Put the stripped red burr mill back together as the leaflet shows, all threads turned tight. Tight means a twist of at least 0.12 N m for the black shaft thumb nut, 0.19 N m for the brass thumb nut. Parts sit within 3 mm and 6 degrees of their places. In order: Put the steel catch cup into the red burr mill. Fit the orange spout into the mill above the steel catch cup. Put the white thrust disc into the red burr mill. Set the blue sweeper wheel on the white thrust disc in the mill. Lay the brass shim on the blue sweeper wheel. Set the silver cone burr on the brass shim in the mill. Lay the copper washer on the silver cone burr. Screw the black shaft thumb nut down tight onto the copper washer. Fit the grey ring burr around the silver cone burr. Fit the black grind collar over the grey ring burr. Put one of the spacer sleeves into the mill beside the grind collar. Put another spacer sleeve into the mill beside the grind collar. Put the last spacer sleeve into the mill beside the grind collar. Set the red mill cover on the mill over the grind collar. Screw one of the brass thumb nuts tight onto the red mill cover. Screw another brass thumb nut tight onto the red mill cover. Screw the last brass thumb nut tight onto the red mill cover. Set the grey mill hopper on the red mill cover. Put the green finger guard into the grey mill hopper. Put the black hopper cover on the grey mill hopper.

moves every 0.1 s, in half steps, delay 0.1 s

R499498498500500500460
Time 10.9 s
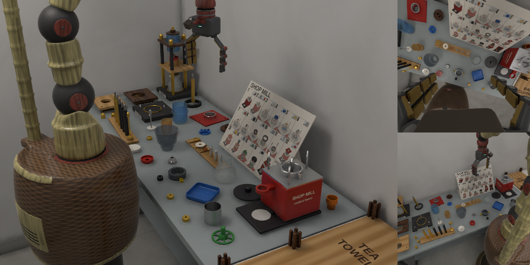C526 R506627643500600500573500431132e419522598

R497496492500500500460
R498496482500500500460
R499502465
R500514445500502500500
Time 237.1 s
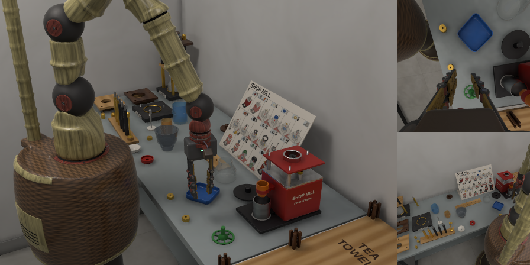C526 R498702562500600500596500529039e447542577

R444554491500512500500
R461538495500506500500
R476522496
R490508499
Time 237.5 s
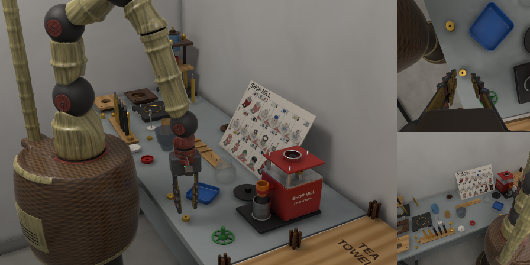C526 R488712561500600501598500521039e450546573

hold
R497496499
hold
hold
hold
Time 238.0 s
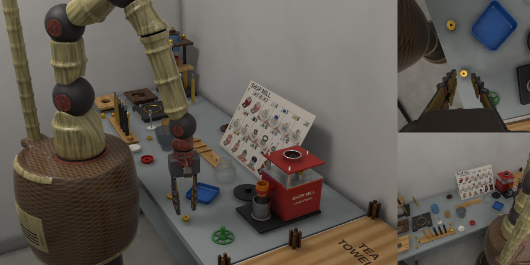C526 R487713560500600500598500521039e450547573

R498514501
R498530501
R497536499
R499528498
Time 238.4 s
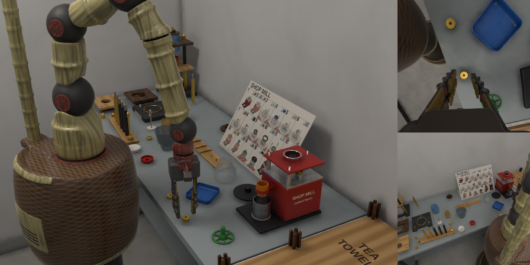C526 R487717561500600500598500521039e453550572

R496518501
R497508499499502498480
R497502499
R498500501
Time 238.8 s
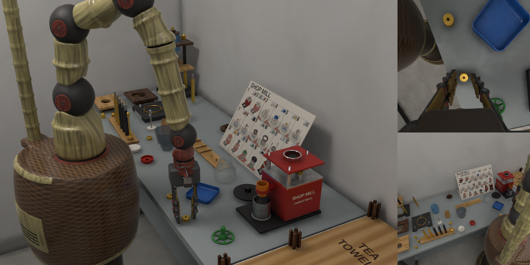C526 R487721560500600500598500521039e457553571

hold
hold
hold
hold
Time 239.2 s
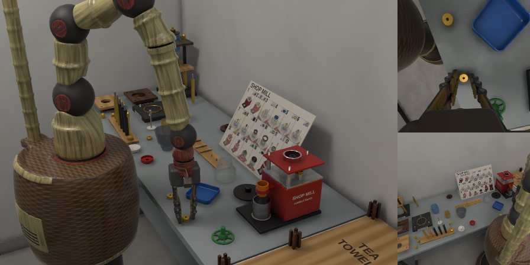C526 R487722561500600500598500521027e457553571

hold
hold
R499480498500500500492
R503460501
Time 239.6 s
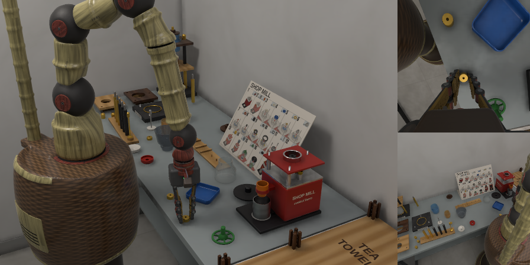C526 R487722561500600500598500521024e457553571

R511434502500504500500
R520416506500508500500
R539406508500514500500
R555408512501520502500
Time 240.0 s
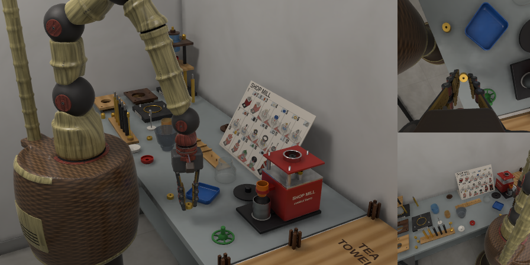C526 R491707561501600499599499517023e449545575

R569414515501522502500
R576422515501524502500
R582428516502526499500
R585432516502526499500
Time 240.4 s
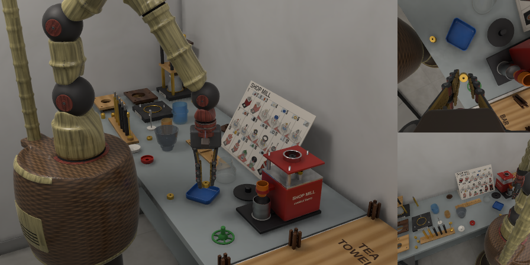C526 R506690564499600499600501500023e444538579

R587436520502526499500
R589440519500526500500
R593444518499526498500
R596448519501526497500
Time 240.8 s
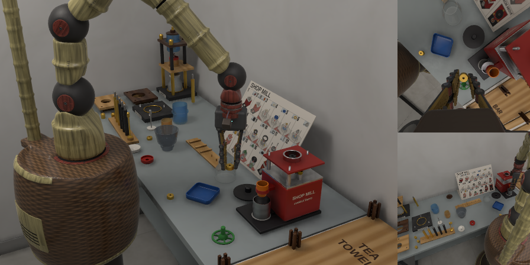C526 R525677568499600499598501481023e448538581

R595452521501524497500
R597454520502524499500
R599458519502526499500
R599464519501526497500
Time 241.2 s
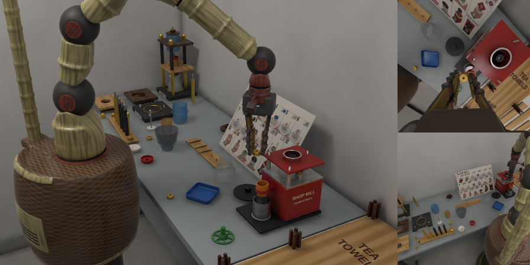C526 R544669572499600500594500465023e458541583

R600470521499524498500
R601474523499524498500
R600486521501522497500
R594498520501520497500
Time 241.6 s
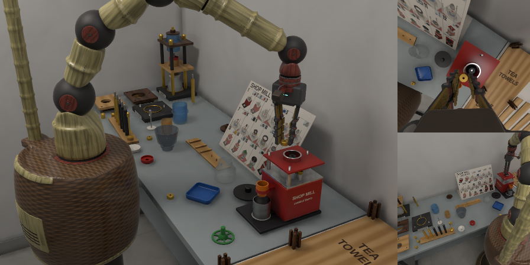C526 R569663577499600499584501446023e472548584

R578512516501514497500
R557522511501508497500
R530524506501504497500
R511518502
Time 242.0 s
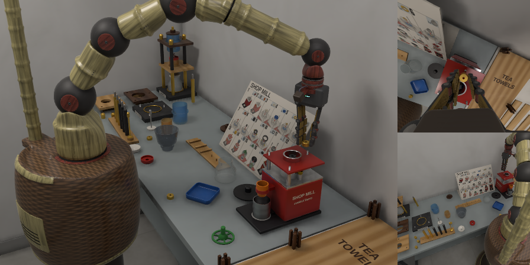C526 R585667580499600500579501439023e485560585

R500506500
R497498499
hold
hold
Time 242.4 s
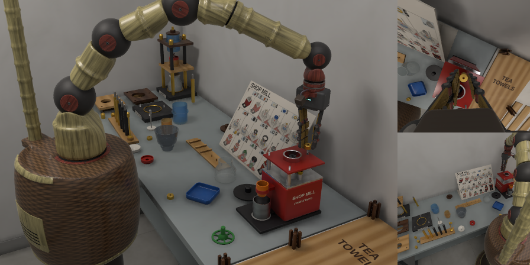C526 R585668580500600500579500439023e487562585

hold
hold
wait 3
R497498499
hold
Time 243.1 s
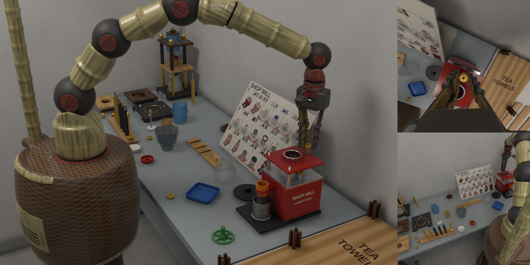C526 R586669580500600500579500439023e487562585

R498500501
R497504502
R496508501
R496508501
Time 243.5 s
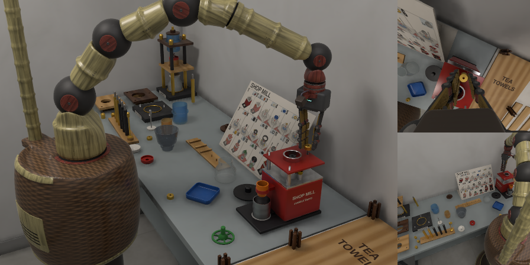C526 R586670580500600500579500439023e487563585

R497506499
R497508499
R497508499
R496508501
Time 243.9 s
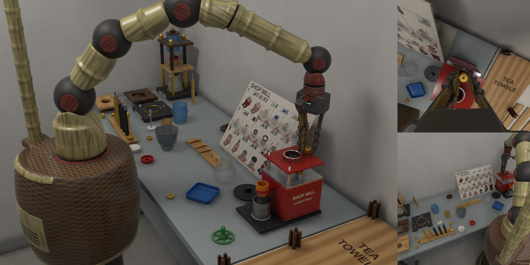C526 R586672580500600500579500439023e488564585

R496504501
R496496501
hold
hold
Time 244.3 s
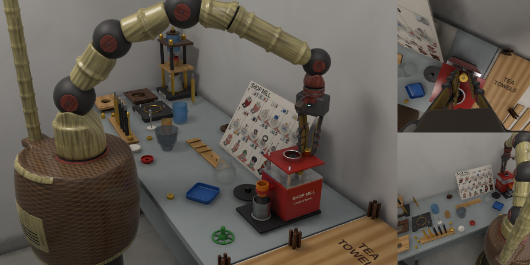C526 R586673580500600500579500439023e488564585

hold
hold
hold
R497496499500544500500
R497496499500586500500
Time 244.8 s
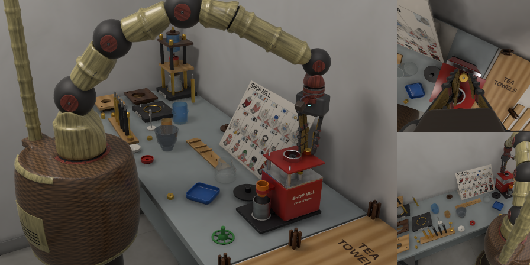C526 R586673580500600500577500436023e488564585

R497496499500604500500
R497496499500606500500
R496496501500606500500
R496496501500606500500
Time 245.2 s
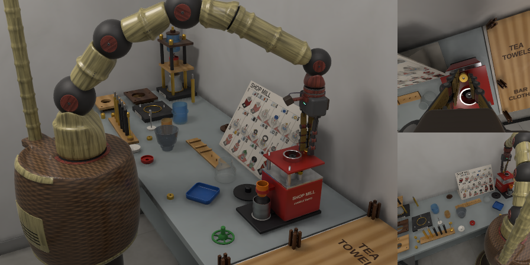C526 R586673580500600500512500401023e488564585

R496496501500606500500
R496496501500606500500
R496496501500606500500
R497496502500606500500
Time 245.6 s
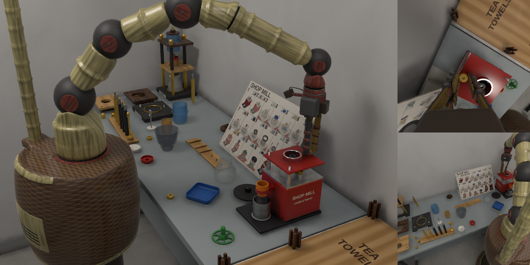C526 R586673579500600500439500420023e488564585

R497496502500606500500
R497496502500606500500
R497496502500606500500
R497496502500606500500
